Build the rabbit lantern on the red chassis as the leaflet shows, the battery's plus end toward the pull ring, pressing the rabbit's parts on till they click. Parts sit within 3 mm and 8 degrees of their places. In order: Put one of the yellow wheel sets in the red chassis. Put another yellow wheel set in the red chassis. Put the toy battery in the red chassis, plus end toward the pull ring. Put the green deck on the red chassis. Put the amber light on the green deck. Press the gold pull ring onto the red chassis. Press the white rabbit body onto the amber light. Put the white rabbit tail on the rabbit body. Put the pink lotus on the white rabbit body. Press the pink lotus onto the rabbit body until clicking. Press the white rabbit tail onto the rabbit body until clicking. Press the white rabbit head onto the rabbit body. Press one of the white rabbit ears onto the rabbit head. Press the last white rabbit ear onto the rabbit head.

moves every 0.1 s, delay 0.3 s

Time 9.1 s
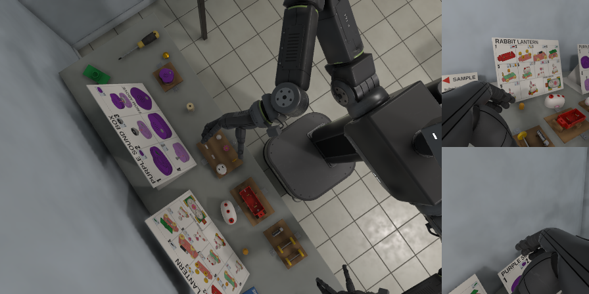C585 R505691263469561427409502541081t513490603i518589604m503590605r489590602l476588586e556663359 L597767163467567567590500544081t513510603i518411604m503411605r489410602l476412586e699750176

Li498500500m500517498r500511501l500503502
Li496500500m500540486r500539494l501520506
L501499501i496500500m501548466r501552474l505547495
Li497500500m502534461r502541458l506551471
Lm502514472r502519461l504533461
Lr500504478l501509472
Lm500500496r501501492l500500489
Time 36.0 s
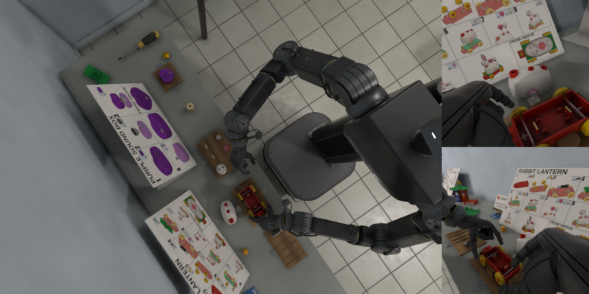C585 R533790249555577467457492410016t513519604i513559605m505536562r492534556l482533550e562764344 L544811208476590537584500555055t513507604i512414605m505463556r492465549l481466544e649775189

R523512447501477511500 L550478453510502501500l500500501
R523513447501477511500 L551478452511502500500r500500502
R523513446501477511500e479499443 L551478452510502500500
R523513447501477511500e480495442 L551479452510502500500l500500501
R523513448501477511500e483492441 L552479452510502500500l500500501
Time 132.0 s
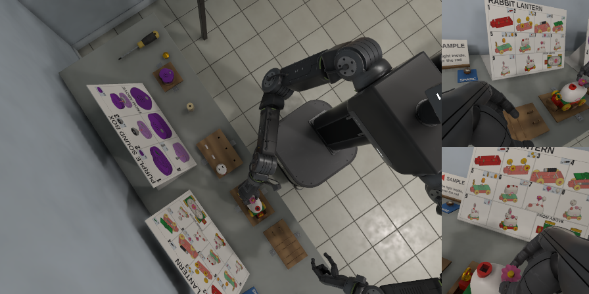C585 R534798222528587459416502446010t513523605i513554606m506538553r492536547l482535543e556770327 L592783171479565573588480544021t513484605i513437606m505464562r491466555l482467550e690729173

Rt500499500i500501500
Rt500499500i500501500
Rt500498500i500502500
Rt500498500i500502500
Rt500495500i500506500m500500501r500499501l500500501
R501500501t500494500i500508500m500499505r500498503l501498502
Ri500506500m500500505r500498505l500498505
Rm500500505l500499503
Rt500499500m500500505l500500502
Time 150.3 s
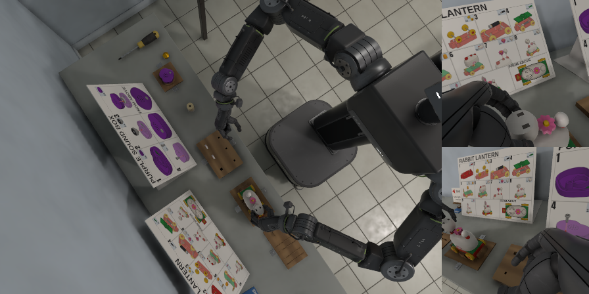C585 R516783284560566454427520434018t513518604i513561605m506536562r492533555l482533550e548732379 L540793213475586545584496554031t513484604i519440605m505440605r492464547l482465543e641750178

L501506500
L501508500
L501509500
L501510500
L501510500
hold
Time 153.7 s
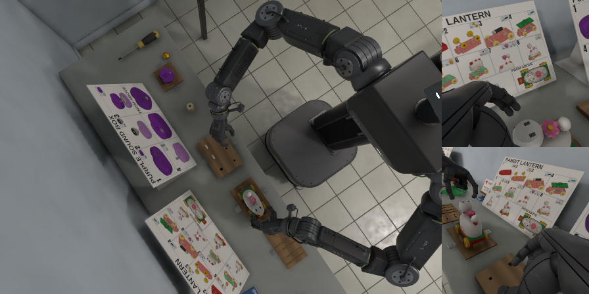C585 R511789278541588475458494410018t513518604i513561605m506536562r492533555l482533550e546742369 L542785210476585546584495553053t512494605i520429606m505428605r492465552l482466547e644744174

R497506493499483519500 L555481462516502493500r500501501l500500501
R497506493500482519500 L558490460516502494500
R496507492500482518500 L559501459517501494500r500501501l501501502
R496507492500482518500 L558510459517501493500l501501501
R495507493499483518500 L554519462516501494500
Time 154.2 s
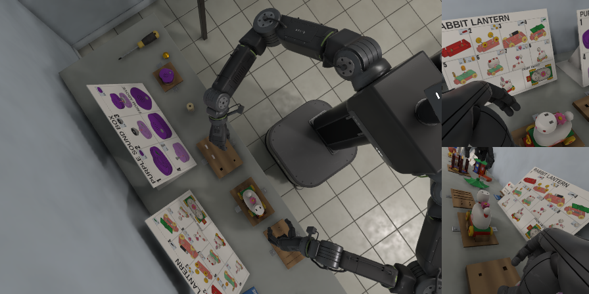C585 R509792276523596482484485402018t513518604i513561605m506536562r492533555l482533550e545745365 L559773198483578560584480550053t512493605i520429606m505428605r492466554l481466549e663732167

R496507493499483519500 L549525465514501494500
R496507494499483519500 L539526473510501496500
R496507494500482519500 L529523481507501497500
R496507494500482518500 L517515489
R496507494500483518500
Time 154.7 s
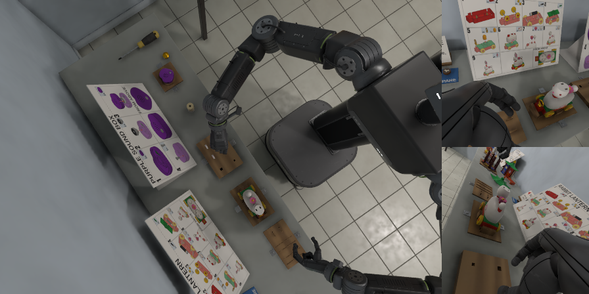C585 R506795272502599484512484402018t513518604i513561605m506536562r492533555l482533550e544748361 L581779184489565576582463543052t512493605i520429606m505428605r492467555l482467550e679725168

R496507494499483518500
R497507494499483518500
R497507495499483518500
R497508496499484517500
R495511495500488513500
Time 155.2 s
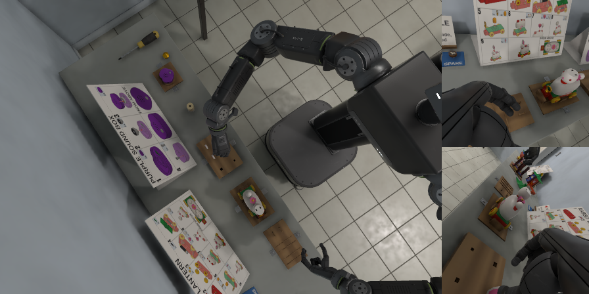C585 R504798270481596481539490409018t513518604i513561605m506536562r492533555l482533550e543749358 L586783180491561579582460541052t512493605i520429606m505428605r492467555l482467550e680726169

R494514495500492508500
R495511496
hold
R500502500
hold
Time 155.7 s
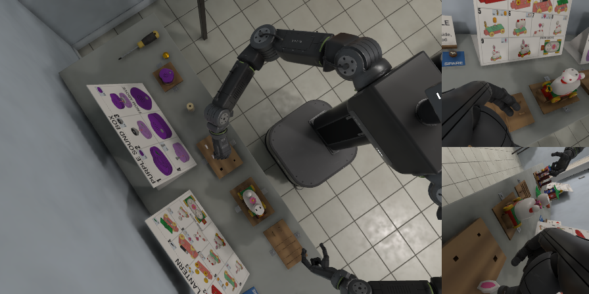C585 R501802267467591476556499417018t513518604i513561605m506536562r492533555l482533550e543752354 L587783180491561579582460541052t512493605i520429606m505428605r492467555l482467550e680726169

R501500501
hold
hold
hold
R499499501
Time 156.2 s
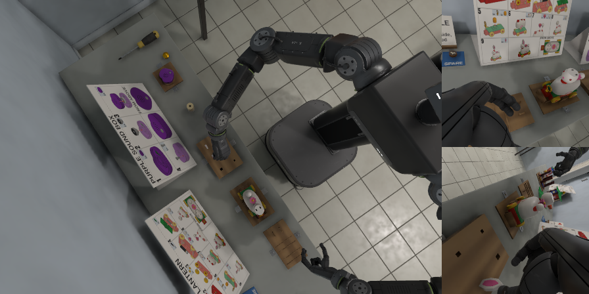C585 R501803267466591476557499418018t513518604i513561605m506536562r492533555l482533550e543752354 L587783180491561579582460541052t512493605i520429606m505428605r492467555l482467550e680726169

L500500501
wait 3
R498506499 L501499501
R495513498500500501500
R493518496
R492520496
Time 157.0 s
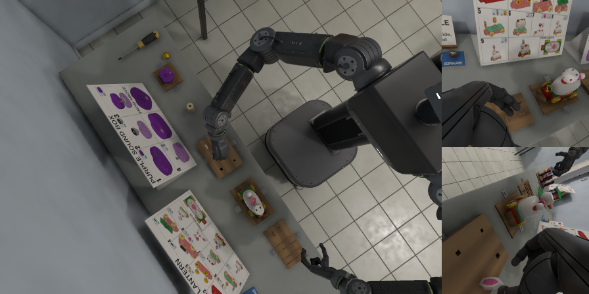C585 R500803267466591476557499418018t513518604i513561605m506536562r492533555l482533550e543752354 L586784180491561579582460541052t512493605i520429606m505428605r492467555l482467550e680726169

R493519495
R495517496
R497511498
R499506499
hold
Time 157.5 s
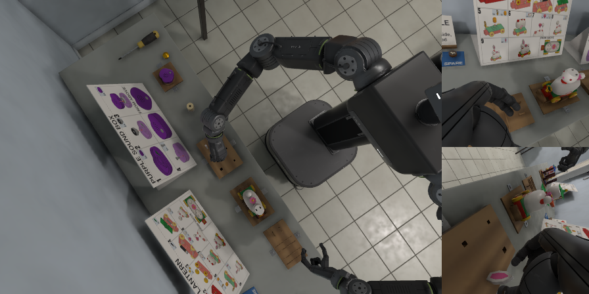C585 R497811265466591476557499418018t513518604i513561605m506536562r492533555l482533550e543755348 L586784180491561579582460541052t512493605i520429606m505428605r492467555l482467550e680726169

hold
hold
Rt500503500i500497500
Rt500505500i500495500
Ri500495500
Rt500504500i500495500
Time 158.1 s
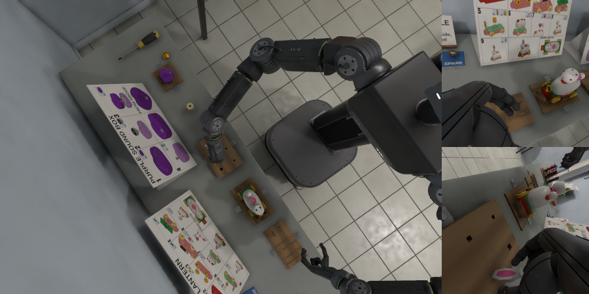C585 R497813264466591476557499418018t513518604i513561605m506536562r492533555l482533550e543756347 L586784180491561579582460541052t512493605i520429606m505428605r492467555l482467550e680726169

Rt500504500i500495500
Ri500495500
Rt499503500i500495500
Rt500504500i501494500
Rt500503499i501496498
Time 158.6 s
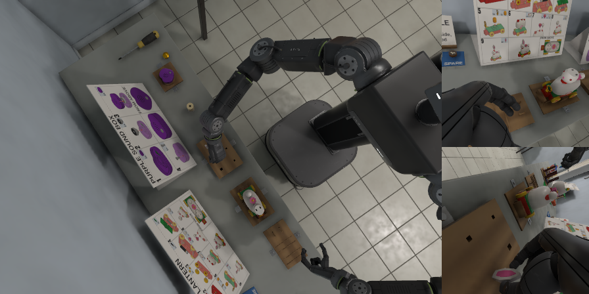C585 R497813264466591476557500418008t513525604i513553606m506536562r492533555l482533550e543756347 L586784180491561579582460541052t512493605i520429606m505428605r492467555l482467550e680726169

Rt501508498i501492497m500500498r500501498l500501499
Rt501510497i501490496m500500497r500500497l501500498
hold
Rt501511497m500500497r500500498l501500498
Rm500500497r500500498l500500498
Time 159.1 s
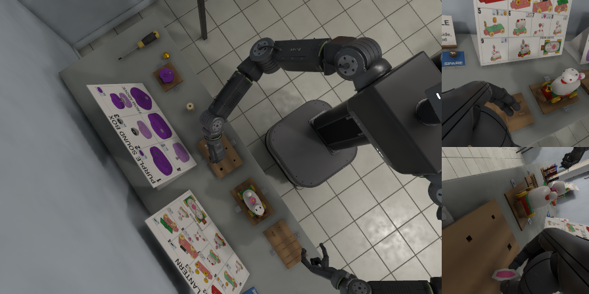C585 R497813264466591476557500418006t513526604i513551605m506536561r492534554l482533549e543756347 L586784180491561579582460541052t512493605i520429606m505428605r492467555l482467550e680726169

Rr500500498l500500498
Rm500500497r500500498l500500498
hold
R500494501m500500497r499500498l500500498
R501483500
R502472498
R506464494m500501499r500501499l500501499
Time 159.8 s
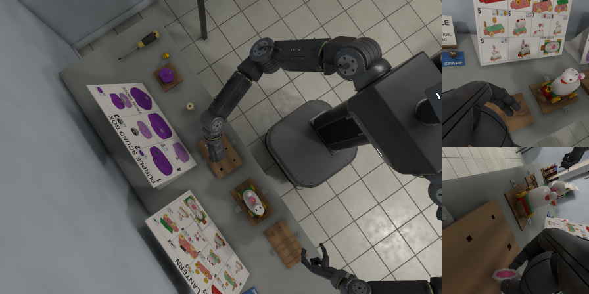C585 R497813264466591476557499418005t513526604i513551605m506537555r492534550l483533545e543756347 L586784180491561579582460541052t512493605i520429606m505428605r492467555l482467550e680726169

R511457488
R518451480
R523446472
R528445467
R532449461500501499500t502510497r500501499l500501499
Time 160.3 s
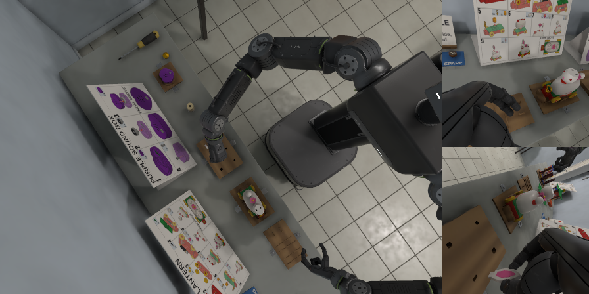C585 R499801262465591476557500418006t513526604i513551605m506537553r492534548l482534543e541752350 L586784180491561579582460541052t512493605i520429606m505428605r492467555l482467550e680726169

R536457456
R540468451
R544480448
R545489445500500500500
R546495444500501500500
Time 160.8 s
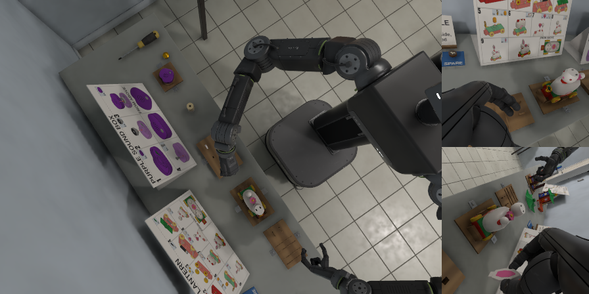C585 R511781247466591477556500417006t514526604i513551605m506538553r492535547l482535543e537750341 L586784180491561579582460541052t512493605i520429606m505428605r492467555l482467550e680726169

R546498444
R545500446
R538503454
R528510468
R516513482
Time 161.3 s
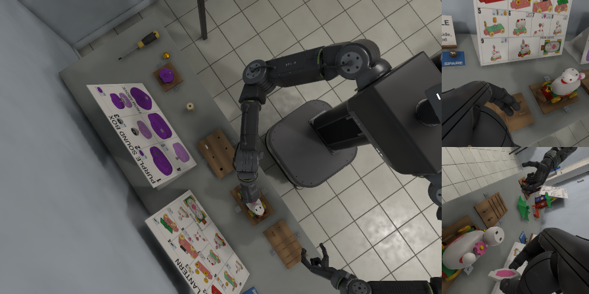C585 R529777224466591478555500417006t514526604i513551605m506538553r492535547l482535542e538755321 L586784180491561579582460541052t512493605i520429606m505428605r492467555l482467550e680726169

R508510493
hold
Rt500510497r500501500
hold
hold
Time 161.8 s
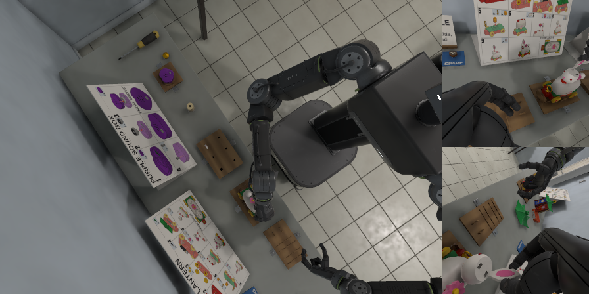C585 R537781213466591478555500416006t514526604i513551605m506538553r492535547l482535542e541757313 L587784180491561579582460541052t512493605i520429606m505428605r492467555l482467550e680726169

R500500502501498501500
R499501503502497502500
R499503502502497502500
R500505502
R500507501
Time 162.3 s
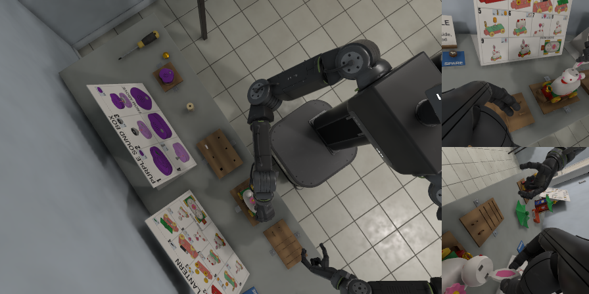C585 R538781213466591478556501417006t513526604i513551605m506538553r492536547l482535542e541757313 L587784180491561579582460541052t512493605i520429606m505428605r492467555l482467550e680726169

R501508501
hold
hold
R500501502
hold
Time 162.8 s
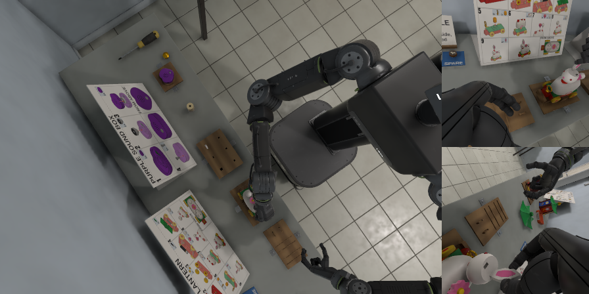C585 R537784213465591478558503418006t513526604i513551605m506538553r492536547l482535542e542757313 L587784180491561579582460541052t512493605i520429606m505428605r492467555l482467550e680726169

hold
R500501501501502500500t501518493i503482493l500500501
R500503501501504500500t503529487i505472486m500500501r500500501
R500505501500505500500t505532483i507468482
R501507501500505500500m499500500r499500500
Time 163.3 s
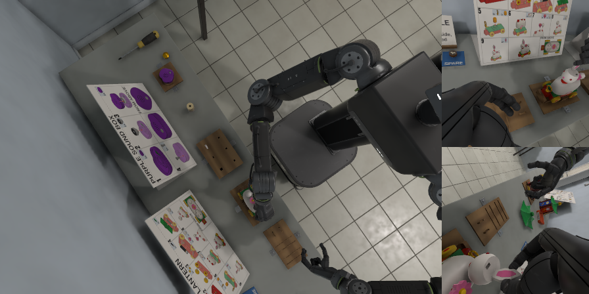C585 R537784213465591478557503418006t513526604i513551605m506538553r492536547l482535542e542757313 L587784180491561579582460541052t512493605i520429606m505428605r492467555l482467550e680726169

R501509502500505500500t505532484
R500511502500505500500
Rt507531484l500500499
R499509501
hold
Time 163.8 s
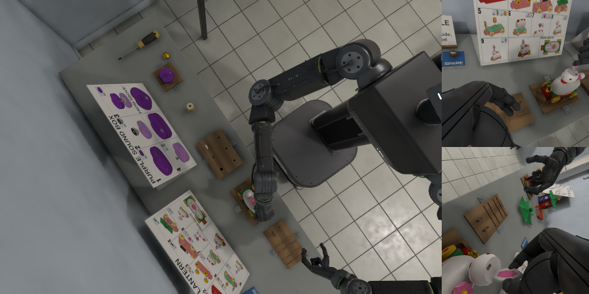C585 R538785213463591480552503415004t510528603i513551605m505538553r491536548l481535543e543758313 L587783180491561579582460541052t512493605i520429606m505428605r492467555l482467550e680726169

hold
hold
R499504502501498500500t506526488i505473486m500500499
R499500502501496500500t506522491i505477489
R499497502501495500500t506518493i504479491
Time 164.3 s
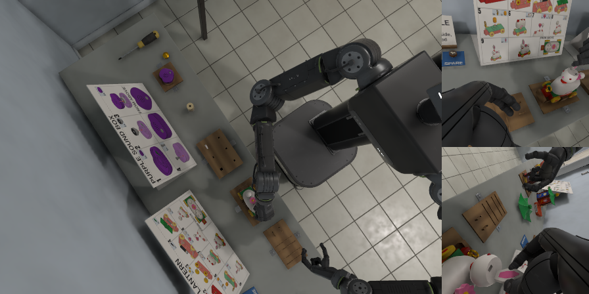C585 R538785213463591481550502413004t509528603i513551605m505538553r491536547l481535542e543759313 L587784180491561579582460541052t512493605i520429606m505428605r492467555l482467550e680726169

R499495502501495499500t504516495i503482493
Rt503515495i503484494
Rt502514496i503485495
R501498502500499500500t501514496i503486495
Rt500513496i502487495
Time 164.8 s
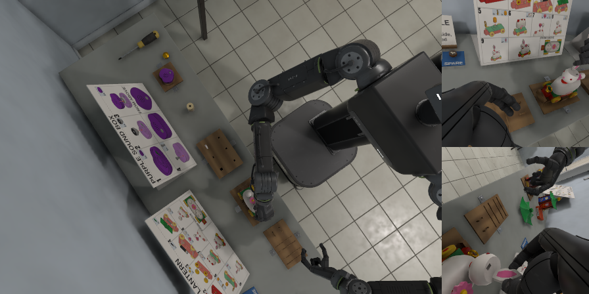C585 R537784213464591480555503416005t512526604i513550605m505537552r491536547l481535542e542757313 L586784179491561579582460541052t512493605i520429606m505428605r492467555l482467550e680726169

Ri501487495
Rt500512496i501488496
Rt500512496
hold
R500498502
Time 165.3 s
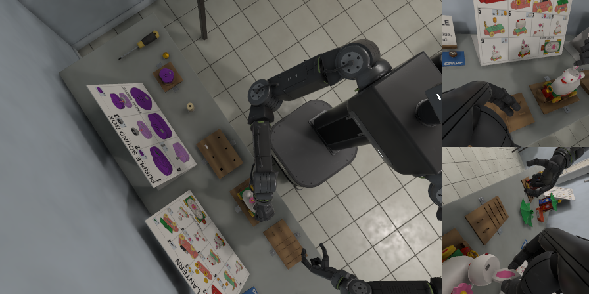C585 R538784213464591480555503417006t512526604i514551605m505537552r491536547l481535542e542757313 L587784180491561579582460541052t512493605i520429606m505428605r492467555l482467550e680726169

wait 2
Rt499511497i501489497
Rt499505499i500495499
Rt500499500i500500499
R500500502i500501500
Rt500498500i500502500
Rt500498500i500502500
Rt500496500i500504500
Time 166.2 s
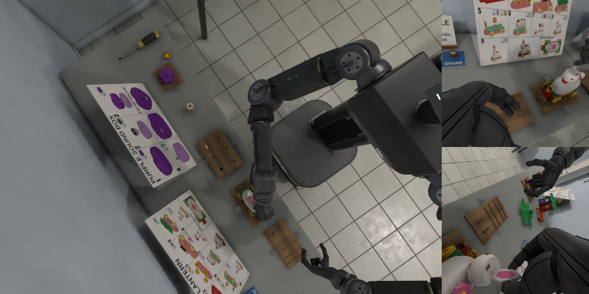C585 R537784213464591479555503417007t511525605i514552605m505537552r491536547l481535542e542757313 L587784180491561579582460541052t512493605i520429606m505428605r492467555l482467550e680726169

R501500501t501494500i500508500m500499504r500500501l501499503
Ri499507500m500498506r500498505
Rm500498506r500499504l501499505
Rm500500505l500499503
Rm500501504r500500502
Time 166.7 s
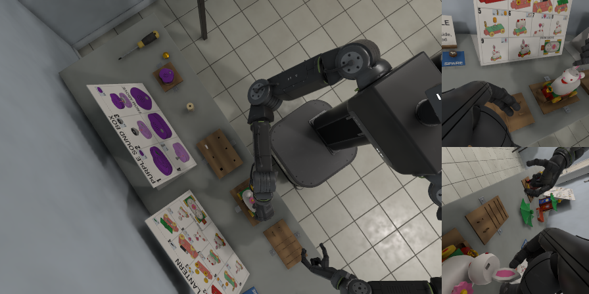C585 R537784213464591480555503417015t512520604i514558606m505537554r491536548l482534544e542757313 L587784180491561579582460541052t512493605i520429606m505428605r492467555l482467550e680726169

Rm500501503l500500501
Rr500500502l501500501
Rl501500501
Rr500500502l500500501
Rl500500501
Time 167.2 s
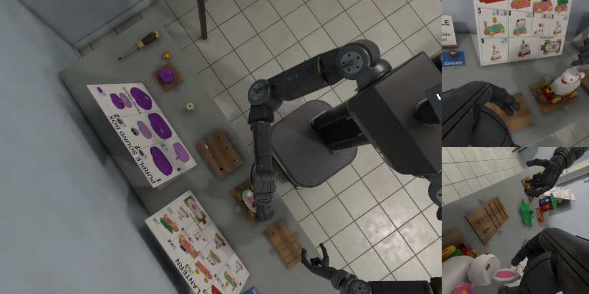C585 R538784213464591480555503417019t512518604i513562606m505536562r491535554l482533548e542757313 L587784180491561579582460541052t512493605i520429606m505428605r492467555l482467550e680726169

R501492503l500500501
R502482504m500500501r500499501
R501474509
R497470515
R488472526
R478476538
R470482548499500499500
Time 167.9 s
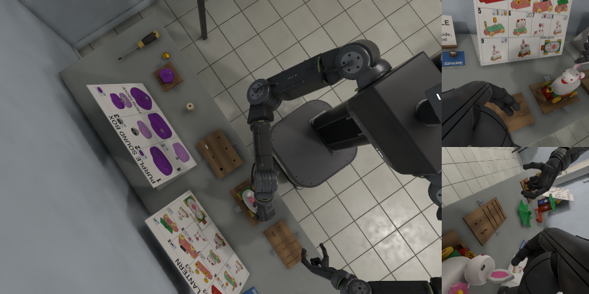C585 R538779215464591480555503417019t512518604i513562606m505536562r491534556l482533549e540755314 L587784180491561579582460541052t512493605i520429606m505428605r492467555l482467550e680726169

R464487554
R462492557
R461495558
R461498558499499500500
R460500558
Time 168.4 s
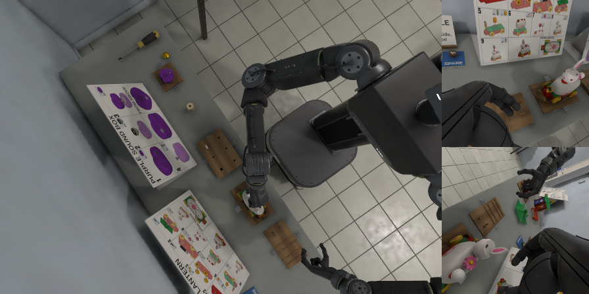C585 R528771231465591478555502417019t512518604i513562606m505536562r491533556l482533549e535751331 L586784180491561579582460541052t512493605i520429606m505428605r492467555l482467550e680726169

R461506557
R462514556500500499500
R465525552
R468535548500500499500
R472544542
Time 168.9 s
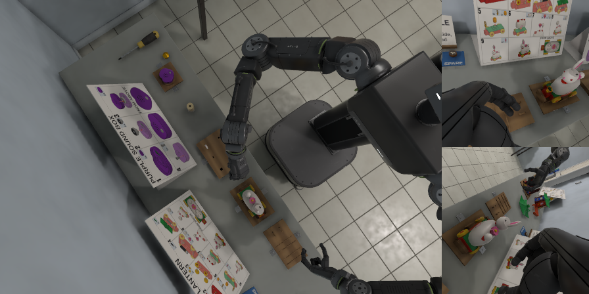C585 R512771253465591477556501417019t512518604i513562606m505536562r491533556l482533549e536745351 L586784180491561579582460541052t512493605i520429606m505428605r492467555l482467550e680726169

R475550537499500500500
R478553533
R480553530
R484546522
R488537513
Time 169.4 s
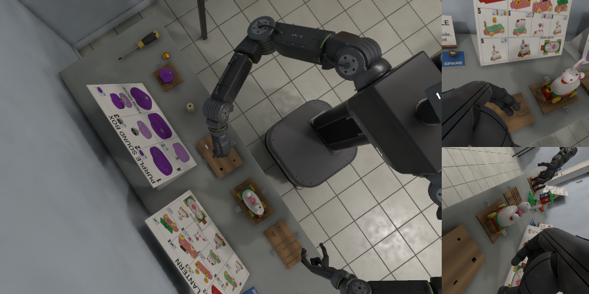C585 R499787271467591476557499418019t512518604i513562606m505536562r491533556l482533549e541745360 L586784180491561579582460541052t512493605i520429606m505428605r492467555l482467550e680726169

R493524505 L501500501501500500500
hold
hold
R500501501
hold
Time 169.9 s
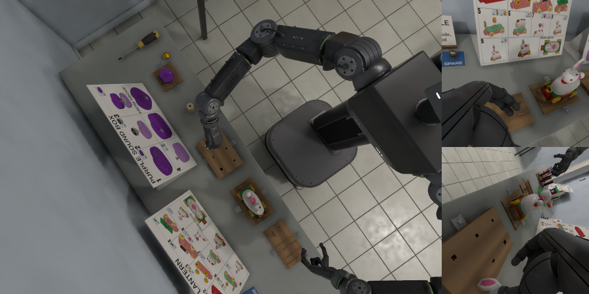C585 R493803278467591476557499418019t512518604i513562606m505536562r491533556l482533549e543750358 L586784180491561579582459540052t512493605i520429606m505428605r492467555l482467550e680726169

hold
R498505498
R495512495
R493517494
R493520493
R494519495
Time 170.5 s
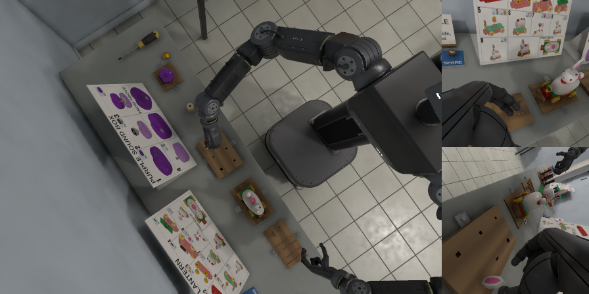C585 R492805277466591476557499418019t512518604i513562606m505536562r491533556l482533549e543750356 L587784180491561579582459540052t512493605i520429606m505428605r492467555l482467550e680726169

R495516496
R497511497
hold
R500502500
hold
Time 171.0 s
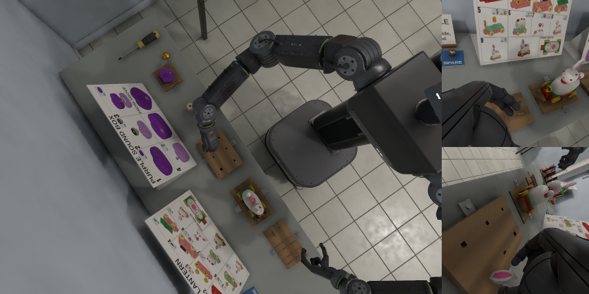C585 R490813275467591476557499418019t512518604i513562606m505536562r491533556l482533549e543754350 L586784180491561579582459540052t512493605i520429606m505428605r492467555l482467550e680726169

hold
Rt501503500i500496500
Rt501505500i500494500
Rt500505500i500494500
Rt500504500i500494500
Rt500504500i500494500
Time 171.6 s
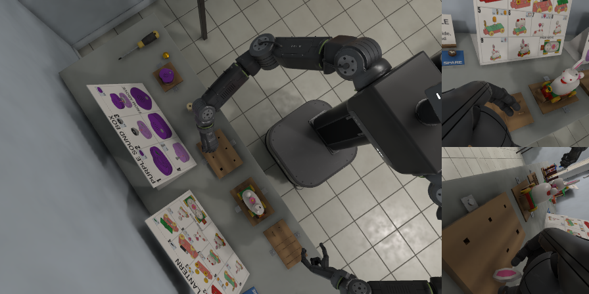C585 R490813275466591476556499417015t513520604i513559606m505536562r491533556l482533549e543754350 L586784180491561579582459540052t512493605i520429606m505428605r492467555l482467550e680726169

Rt500504500i500494500
Rt500504500i501493500
Rt500501500i501496499
Rt500506498i501492497m500500499r500500499
Rt501511496i502489495m500500497r500500497l501500498
